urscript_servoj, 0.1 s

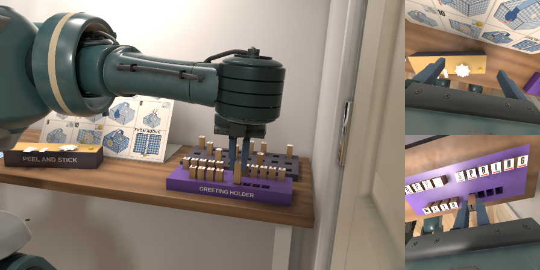R joints 94 113 -96 126 87 -89 13, 244 -476 75, 0 0 -100, -2 -100 0, 15. L joints 99 12 -88 105 -80 91 -87, 356 -26 148, -1 0 -100, 0 -100 0, 110. Torso joints 343. Base. Camera -530 -570 353, 94 22 -26, 23 -97 3
servoj([1.6458, 1.9781, -1.6779, 2.1925, 1.5252, -1.5546, 0.2343]) # right
rq_move(220) # right
servoj([1.7252, 0.2123, -1.5410, 1.8309, -1.3990, 1.5882, -1.5198]) # left
rq_move(0) # left
set_torso([0.343])
set_base([0.000, 0.000, 0.0000])

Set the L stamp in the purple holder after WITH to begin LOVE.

servoj([1.6340, 1.9764, -1.7246, 2.1902, 1.4945, -1.5037, 0.2362]) # right
rq_move(255) # right
servoj([1.7266, 0.2127, -1.5395, 1.8304, -1.3971, 1.5895, -1.5201]) # left
